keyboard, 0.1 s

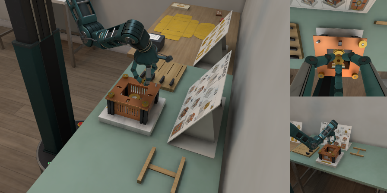R 30 578 842, 0 100 -1, -73 0 -68, 21, tips 0 -19 152, 16 9 152, -17 10 151. Base. Camera 768, 3 62 78, 100 -5 0

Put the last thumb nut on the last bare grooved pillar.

> d14 f2 w14 q4 x14
